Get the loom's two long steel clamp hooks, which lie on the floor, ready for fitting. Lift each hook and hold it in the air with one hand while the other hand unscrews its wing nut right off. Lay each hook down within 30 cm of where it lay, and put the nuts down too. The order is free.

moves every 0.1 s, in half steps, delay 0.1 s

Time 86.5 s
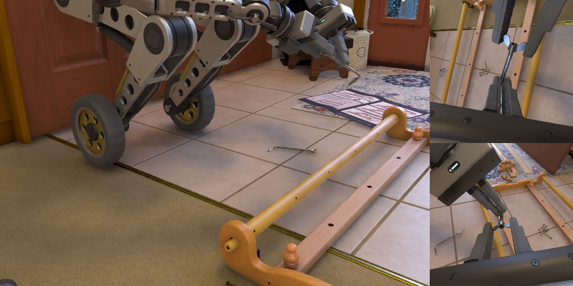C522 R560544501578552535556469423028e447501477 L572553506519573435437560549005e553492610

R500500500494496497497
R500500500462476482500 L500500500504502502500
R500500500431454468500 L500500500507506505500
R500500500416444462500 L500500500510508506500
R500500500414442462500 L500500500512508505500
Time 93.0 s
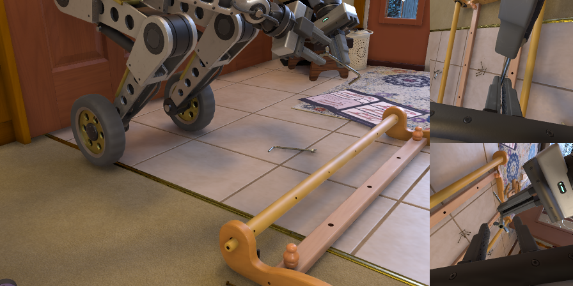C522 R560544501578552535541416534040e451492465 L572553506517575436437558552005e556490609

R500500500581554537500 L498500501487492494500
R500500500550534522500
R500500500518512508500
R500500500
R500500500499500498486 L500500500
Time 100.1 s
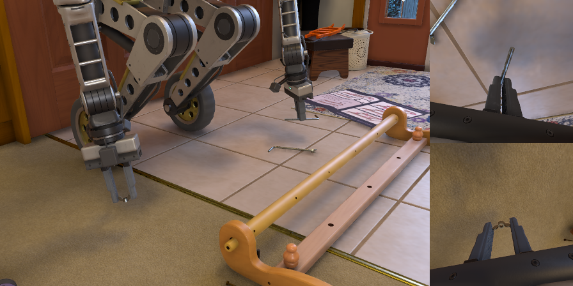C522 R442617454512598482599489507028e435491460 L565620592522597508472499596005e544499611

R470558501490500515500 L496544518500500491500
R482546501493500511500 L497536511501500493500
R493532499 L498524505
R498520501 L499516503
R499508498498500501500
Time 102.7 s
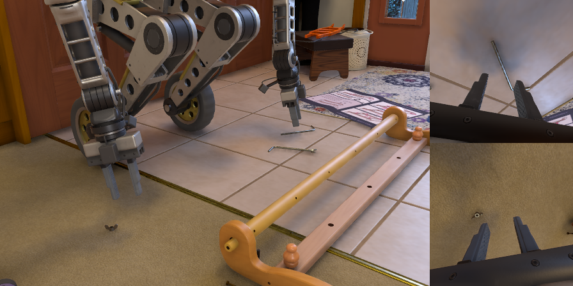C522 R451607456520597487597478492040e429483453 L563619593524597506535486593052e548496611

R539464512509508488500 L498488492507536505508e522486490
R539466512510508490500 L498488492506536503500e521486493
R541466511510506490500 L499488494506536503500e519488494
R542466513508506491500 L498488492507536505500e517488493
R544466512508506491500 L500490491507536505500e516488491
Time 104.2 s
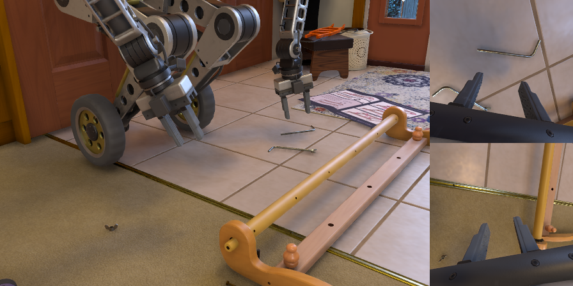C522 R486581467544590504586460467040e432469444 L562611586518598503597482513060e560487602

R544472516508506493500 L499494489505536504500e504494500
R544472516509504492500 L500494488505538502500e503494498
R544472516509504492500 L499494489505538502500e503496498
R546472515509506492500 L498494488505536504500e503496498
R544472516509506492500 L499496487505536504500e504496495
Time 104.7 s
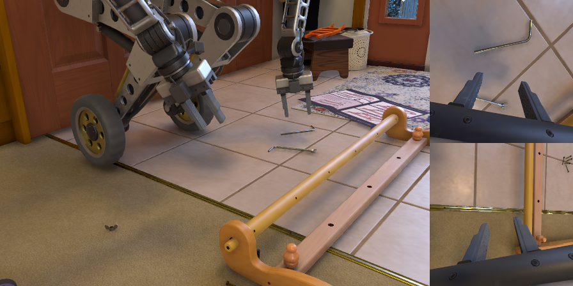C522 R498574471550586509581457460040e435467443 L562609583515599502597485479060e561486602

R545472518508504493500 L499496487504538502500e504498495
R545472518508504493500 L498496488505538502500e502498496
R544474516509506492500 L500496488505538502500e502498496
R545474518510506494500 L499498487504536502500e502498495
R545472518510506494500 L499498487504536502500e502500495
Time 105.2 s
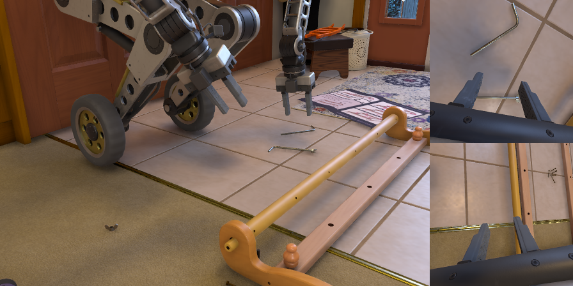C522 R511565476556582514576456451040e440466443 L561608579514599501582489443060e562485601

R545472518509504492500 L499498487504538502500e501500493
R543474519509504492500 L498498485504538502500e502498487
R543474519510504494500 L498500488504536502500e503500489
R543474519512506493500 L499500487504536502500e501500490
R546472520512506493500 L499500487504538502500e501502493
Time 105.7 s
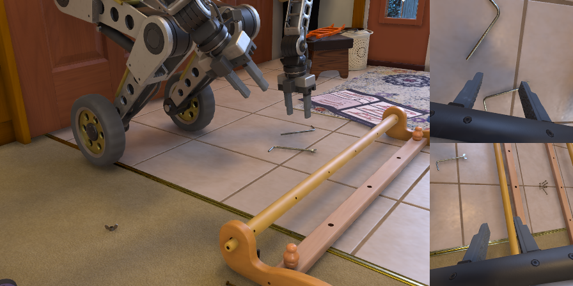C522 R522559481562577518571456445040e444466444 L561608575512599500560493420060e563485598

R543472519512504493500 L501500486504538502500e500502491
R545472518511504491500 L498502485504536502500e498504492
R544472521512506493500 L498502485504536502500e499502489
R542474522512506493500 L497504486504538502500e498504492
R542472522512504493500 L498502485503538501500e498504492
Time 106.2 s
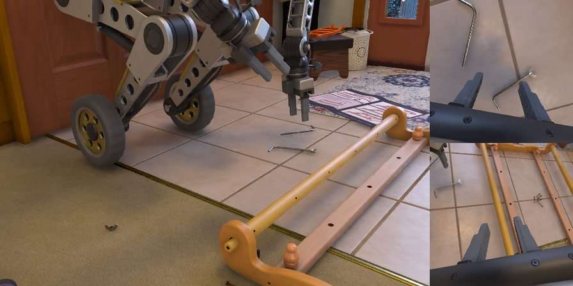C522 R534551486568570523565458436040e449467445 L561608571509600500529497404060e562486596

R542472522514504492500 L498502485503538501500e496504493
R544472521516504491500 L499504487503538501500e496504489
R540476521517506493500 L499506487504538502500e496504489
R538474522517506493500 L498506485502538503500e496504489
R535474521516504491500 L498506485501536502500e495506491
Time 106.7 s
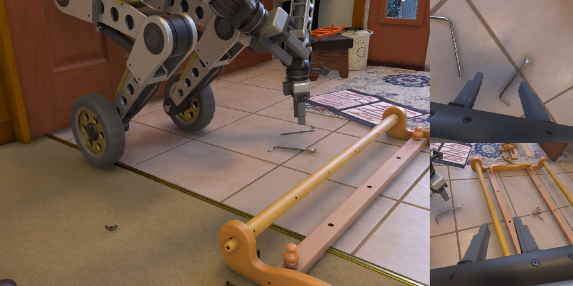C522 R545544492573561530559464428040e452470448 L560609567507600499494500400060e561487593

R530476520516504491500 L498506485503536501500e494506490
R525480516515504494500 L498506488503534501500e495506491
R520486514513502495500 L498504488501530502500e496506493
R513490511509502495500 L500504491500520500500
R507494505505502497500 L502502495500512500500
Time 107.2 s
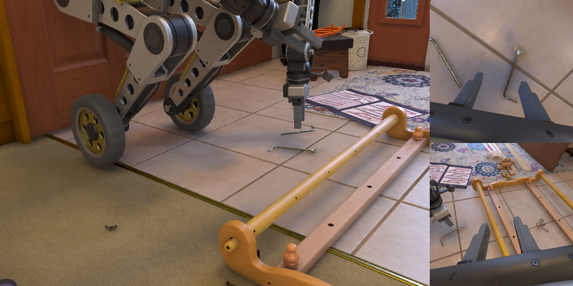C522 R551539497578553535555470422040e452474450 L560611564507600499466501406060e560489591

hold
hold
hold
L495506503500500500503
L489514504500500500505
L481528506
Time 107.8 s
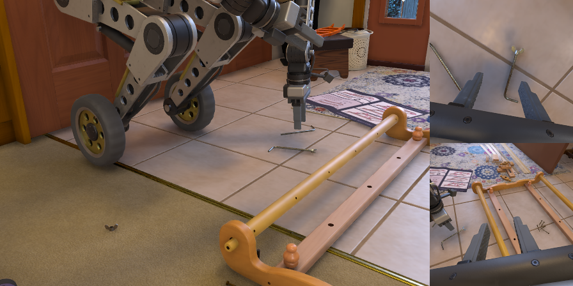C522 R552539497578552535555470422040e452474451 L559612564506600499464501407065e559490590

L479538507498500501500
L480546509
L486548508498500501503e446540489
L490546503e439542489
L497538502e436538484
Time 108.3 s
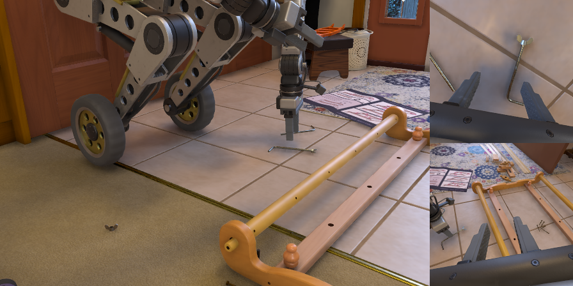C522 R552539497578552535555470422040e452474451 L554623566505600498464500407068e546500587

R501500502 L501528497499500498500e444530483
L502518499e455522486
L502512499
L501508502
hold
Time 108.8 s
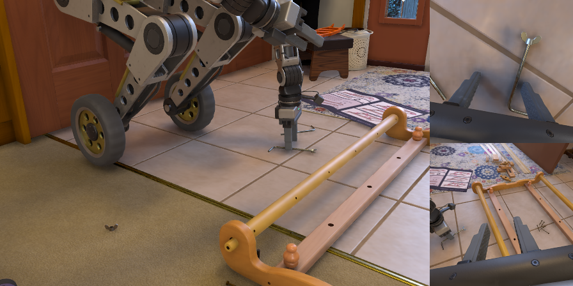C522 R552539497578552535555470422040e452474451 L554629566506600497464499407068e535505583

hold
hold
hold
hold
L502500499500500500495
L502500499499500498480
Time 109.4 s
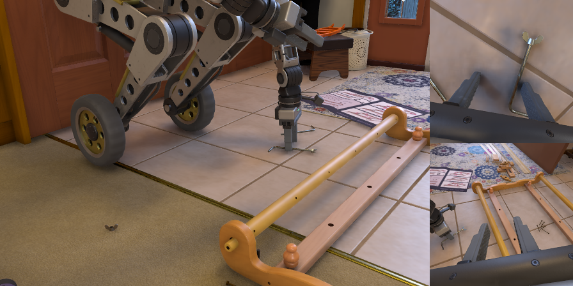C522 R552539497578552535555470422040e452474451 L554629566506600497464499407064e534506583

L503500501
L505500502500500496483
L506502503499500494500
L504502502497500495485
L504500502498500497500
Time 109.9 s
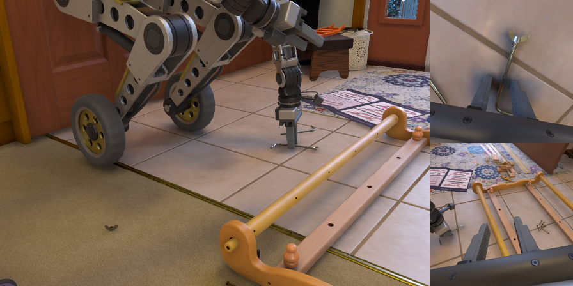C522 R552539497578552535555470422040e452474451 L555629567510599496464499407016e534506583

L503500501500500496495
L503500501500500496500
hold
hold
hold
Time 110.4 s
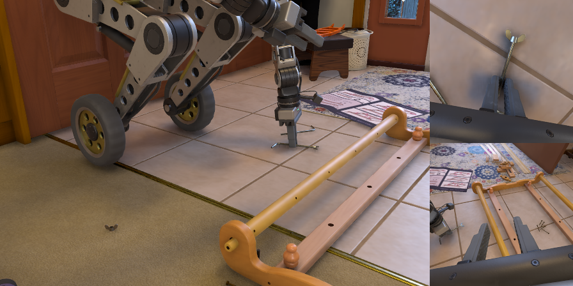C522 R552539497578552535555470422040e452474451 L556629567512599495464500407011e534506583

L500500500500500500490
hold
L500500500
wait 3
R500500500513508506500 L502492495499502498500
R500500500526518513500 L501484497499504498500e551476501
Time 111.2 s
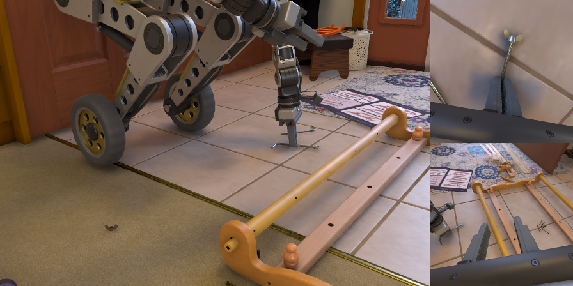C522 R552539497578552535554471421040e453474451 L556629567512599495464500407005e536505584

R500500500540528518500 L501478502497510499500e559470515
R498500501555536524500 L501472502493516499500e555472536
R500500500562542529500 L506466490488524500500e548472548
R500500500565544530500 L508460482487530498500e543472551
R500500500568546530500 L510456478485532495500e538472547
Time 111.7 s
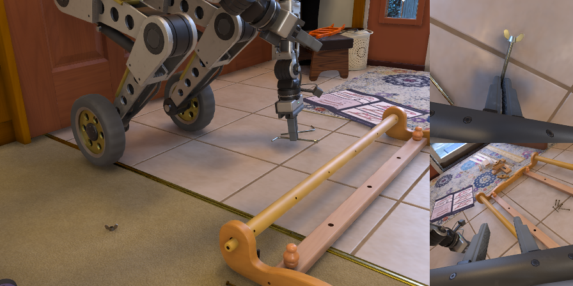C522 R552539497578552535527522406040e451476451 L557622565512599488450495414005e550497593

R499500498568546530500 L514454476484534493500e533472541
R499500498566546531500 L515456473485534495500e525474536
R500500500566546531500 L515456471485534495500e523476533
R500500500568546530500 L518456467486532492500e520478528
R500500500568544530500 L520458466485532490500e518480524
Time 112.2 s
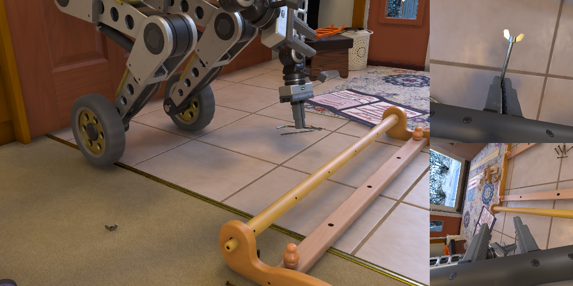C522 R552539497578552535472578445040e448481453 L561608557511595469423488437005e557490602

R502500499568544530500 L519458464484532488500
R500500500566546531500e478536522 L520458463484530488500
R500500500566546531500 L521458460486530487500
R500500500568546530500 L520458459486530487500
R500500500567546529500 L522456458485530486500
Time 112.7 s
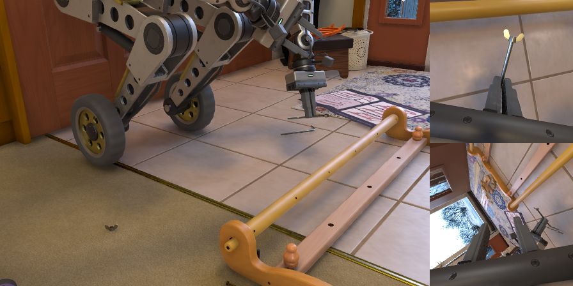C522 R552539497578553535441580510040e443488458 L566598548510589455409491460005e561485607

R498502501566546531500 L522458458485530486500
R500500500566544531500 L521458456486528483500
R502500499568546530500 L520458454486528483500
R500500500568546530500 L519458457485528481500
R501500502568546530500 L519460457485526481500
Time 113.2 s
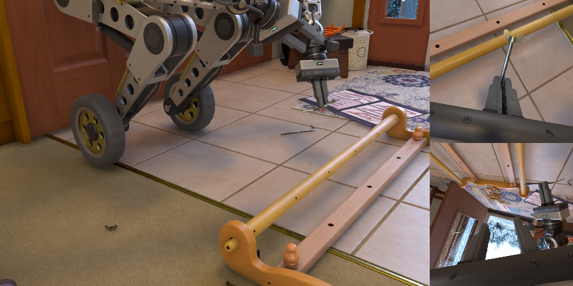C522 R552539497578553535443534575040e439496466 L572587536509580441401502488005e562483610

R500500500568546530500 L516460456485526481500
R500500500568546530500 L515460454484526479500
R500500500568546530500 L512460456484524479500
R500500500566546531500 L510460457484524479500
R500500500566546531500 L510460457483524478500
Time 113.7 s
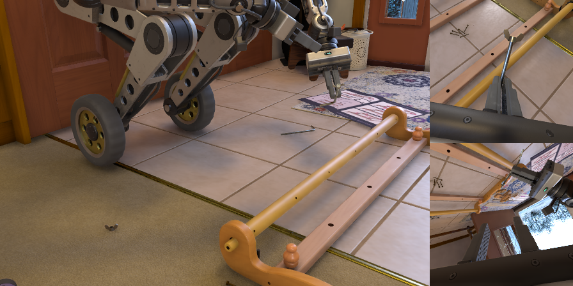C522 R552539497578552535481466592040e437502475 L576576524507569428403520510005e558487612

R500500500568546530500 L510462460484522477500
R500500500568546530500 L504462463483520475500
R501500502568546530500 L503462464483520475500
R500500500569546532500e502506520 L500464468483520475500
R500500500569546532500e500498500 L498462469483520475500
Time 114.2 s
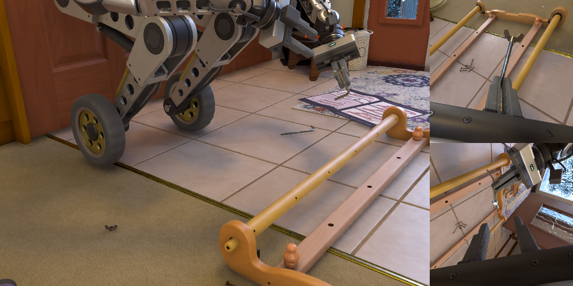C522 R552539497578552535531420551040e437506484 L577566514505556417414544524005e551493613

R502500499568546530500e500498496 L493464472482518473500
R500500500568546530500e500500500 L490464474482516473500
R500500500559540526500e500500500 L486468480485514474500
R500500500546530520500e499500498 L486470483486512476500
R500500500528520514500e500498496 L487478489487510482500
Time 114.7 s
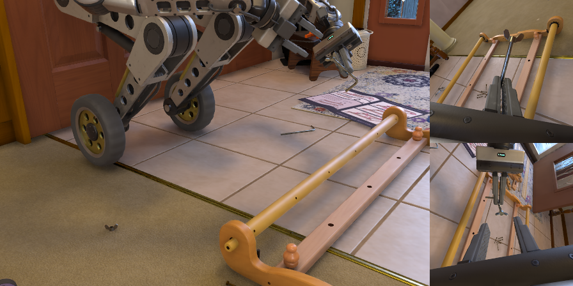C522 R552539497578552535561424478040e437506484 L574556507503541409433569528005e544498613

L491486492491506489500
L495492496497504495500
L497498499499502498500
hold
hold
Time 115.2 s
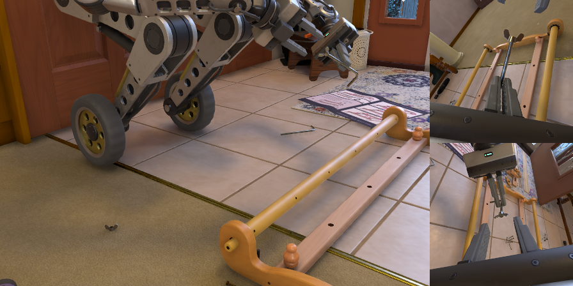C522 R552539497578552535562427472040e437506483 L573554506502537407438574527005e541500613

R503502501
R513508506502500499500e512496493
R524516514e525492488
R531522514e534490487
R532522516e536490491
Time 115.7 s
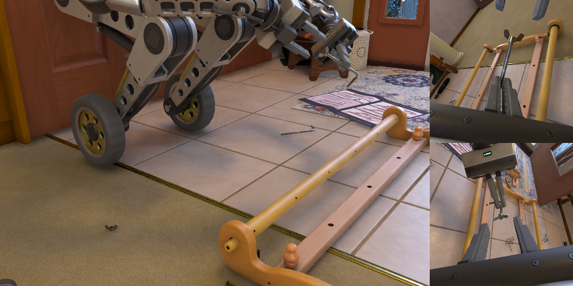C522 R556542499578552535562427472040e442505481 L573554506502537407438574527005e541500613

R525518511e529494498
R516510507e518498504
R508504502
R503502501
hold
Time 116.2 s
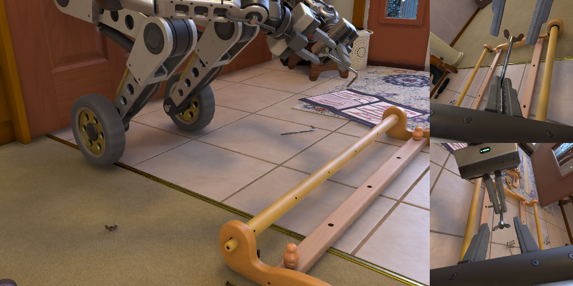C522 R560545501578552535562427472040e446504481 L573554506502537407438574527005e541500613

R500500500501500502486
hold
hold
hold
R500500500494496497497
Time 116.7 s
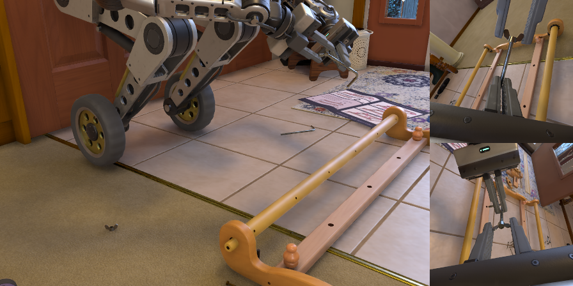C522 R560545501578552535562427471028e446504481 L573554506502537407438574527005e541500613

R500500500463476484500 L499500498506506503500
R500500500431454468500 L499500498515510505500
R500498500416444461500 L499498498518512508500
R499500503413442460500 L498498501517512509500
R499500503414442462500 L498500501517512509500
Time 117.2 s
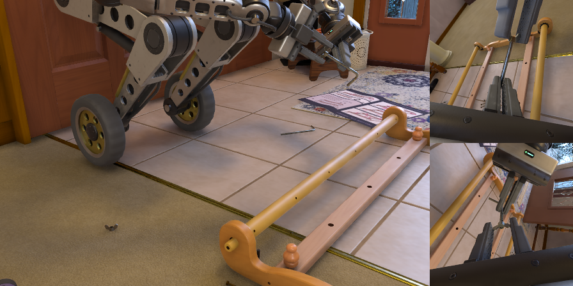C522 R560545501578552535538417540028e447500474 L573554506493547412438566541005e552493612

R500500500414440462500 L500500500517510509500
R500500500414440462500e520464459 L500498500517510509500
R500500500414442462500 L500500500517512509500
R500500500413442460500 L500500500517512509500
R500500500413440460500 L500500500517512509500
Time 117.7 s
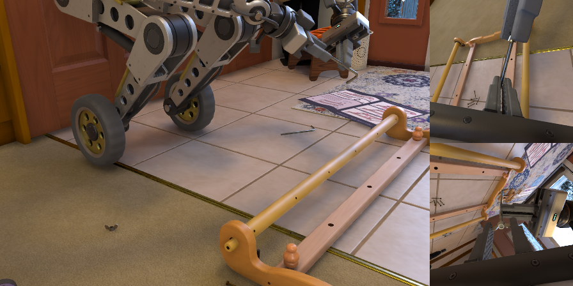C522 R560545501578552535476474594028e452491465 L573554506480560423438554558005e561485607

R499500498414440462500 L500498500518512508500
R499500498414442462500 L500498500517512506500
R499500498414442462500 L500498500516512507500
R498502501414442462500 L499500503517512509500
R500500500414442462500 L499500503517512509500
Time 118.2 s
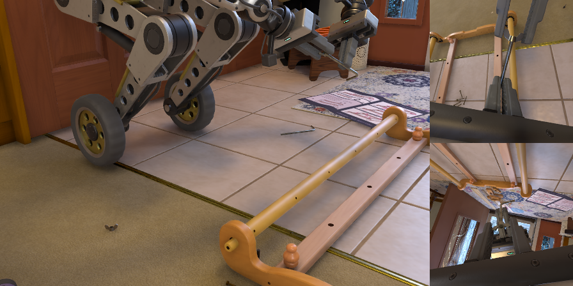C522 R560545501578552535437564545028e458482459 L573554506466571438443537573005e566481599

R499500498414442462500 L500498500517512509500
R499500498414442462500 L500498500517512509500
R499500498414442462500 L500500500517512509500
R500500500414442462500 L499500503517510509500
R500500500421446462500 L501498502516510507500
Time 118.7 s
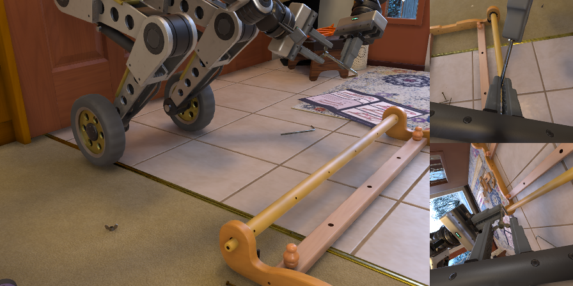C522 R560545501578553535462583459028e460479457 L573554506456576452448521583005e567479589

R500500500452466477500
R500500500483488491500
hold
L498500501500502500500
hold
R500500500501500502512
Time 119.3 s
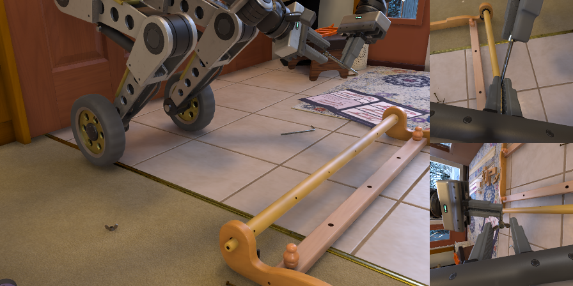C522 R560545501578552535478575437028e460479457 L573554506453577457450517585005e568478586

hold
hold
hold
R500500500505504502500
R500500500537526516500 L502500499495496498500
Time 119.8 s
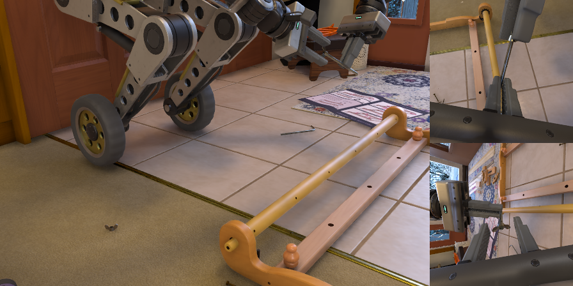C522 R560545501578552535477575439040e461479457 L572554506453577457451517585005e568478586

R500500500569548532500 L502500499488492495500
R500500500584556538500 L500500500485490495500
R500500500586558538500 L500500500487490494500
R500500500586558538500 L500500500487492494500
R500500500586558538500 L500498500485492495500
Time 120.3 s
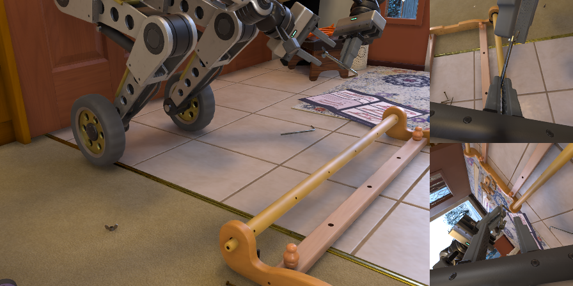C522 R560545501578552535438572531040e459481458 L573554506462573444445531578005e567480594

R499500498585558541500 L499500498485490495500
R499500498585558541500 L500500500487490494500
R501498502586558538500e478530515 L500498500487492494500
R501500502586558538500 L500500500487492494500
R500500500586558538500 L499500498486490496500
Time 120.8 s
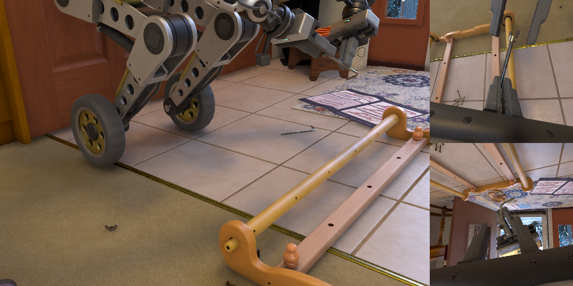C522 R560545501578552535461496592040e454487461 L572554506471567432441543568005e565482601

R500500500586558538500 L502500499485490495500
R498500501586558538500 L503500501487492494500
R500500500584558539500 L500500500487492494500
R500500500584558539500 L499498498485490495500
R500500500586558538500e489526534 L500500500485490495500
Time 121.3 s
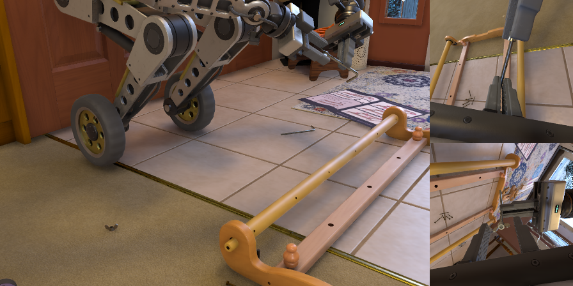C522 R560545501578552535517429568040e448497471 L573554506480560423438553558005e561485607

R500502500586558538500 L500500500487492494500
R500500500586558538500 L500500500487492494500
R500500500587558540500 L499498498485490495500
R500500500587558540500e497516531 L499498498485490495500
R500500500587558540500e499508514 L500500500487492494500
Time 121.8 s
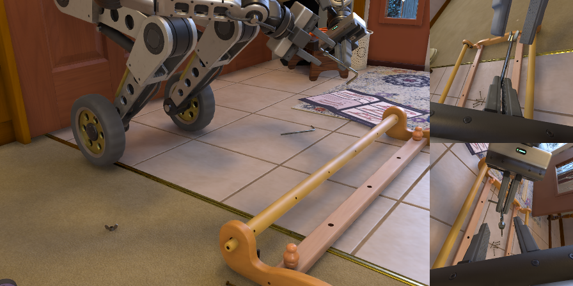C522 R560545501578552535561424479040e446503480 L573554506490550414437564545005e554491611

R502500499586560538500e499502503 L500500500487492494500
R500500500586560538500e500500500 L499500498485490495500
R500500500587558540500e500500500 L500500500487490494500
R500500500587558540500e501498497 L500500500487492494500
R500500500581554537500e501498497 L500498500488492495500
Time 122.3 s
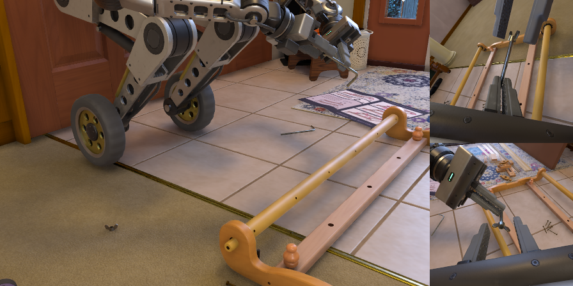C522 R560545501578552535544494410040e446503481 L573553506500540408438572531005e545498613

R500500500551534524500 L501500502492494498500
R500500500519514510500
hold
R500500500500500500486
hold
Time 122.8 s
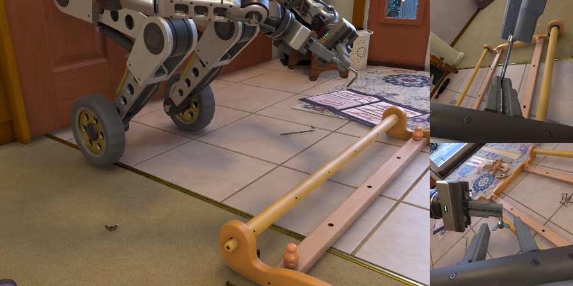C522 R560545501578552535529520406040e446504481 L573554506502536407438574527005e541500613

hold
hold
R500500500494496497500
R500500500462476482497e502488476 L499500498505504502500
R500500500431454468500 L499500498512508505500
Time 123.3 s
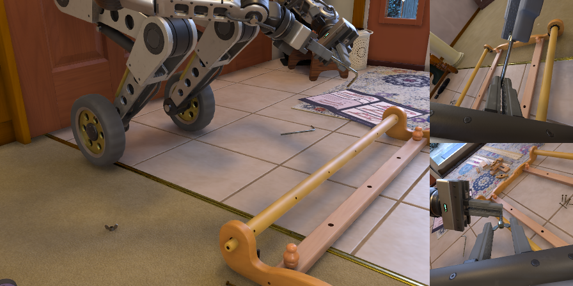C522 R560545501578552534536507407028e446503479 L573554506501538407438573529005e543499613

R501498502416442462500 L499500498513510506500
R501498502414440462500 L498500501513508506500
R501498502413442460500 L498500501513508506500
R500500500413442460500e515470462 L500500500515510505500
R500500500414440462500 L499500498515510505500
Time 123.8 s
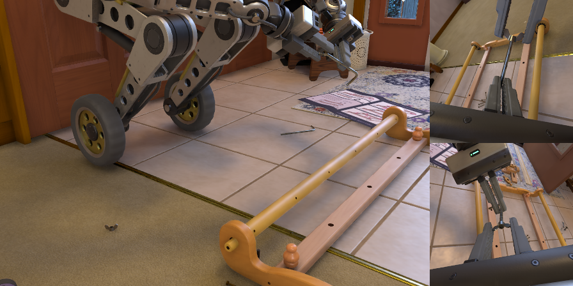C522 R560545501578552535562430464028e449496469 L573554506491549413437565543005e553491612

R500500500414440462500 L499500498513508506500
R501500502414442462500e523462468 L500500500513508506500
R501500502413442460500 L500500500513508506500
R500500500413442460500 L500500500513508506500
R498500501414442462500 L500500500513510506500
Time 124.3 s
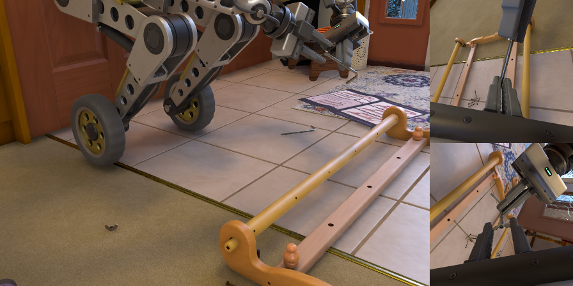C522 R560545501578552535520426564028e455486461 L573554506480560422438554557005e560486608

R500500500414442462500 L500498500513510506500
R500500500414442462500 L500500500513508506500
R499500498414442462500 L500500500513508506500
R500500500414442462500 L500498500513510506500
R500500500414442462500 L500500500513510506500
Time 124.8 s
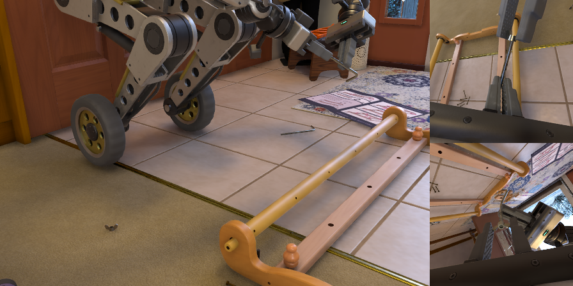C522 R560545501578552535464492593028e459481458 L573554506471567432440543568005e564482602

R500500500414442462500 L500500500513508506500
R498500501414442462500 L500500500513508506500
R500500500414442462500 L500498500512510505500
R500500500414442462500 L500500500513508506500
R499500498414442462500 L500500500513508506500
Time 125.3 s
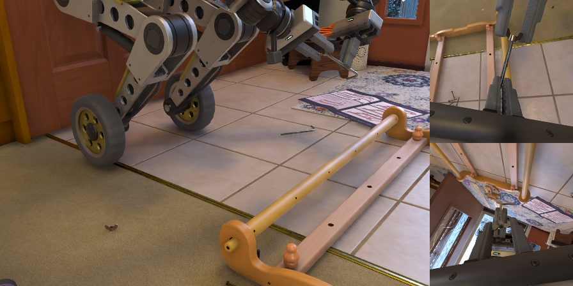C522 R560545501578552534438569536028e460478457 L573554506462573443444531577005e567480595

R500500500414442462500 L498500501513510506500
R500500500416442461500 L501500502513510506500
R499500498416442461500 L500500500513508506500
R499500498419446463500 L500500500512508505500
R500500500450466478500
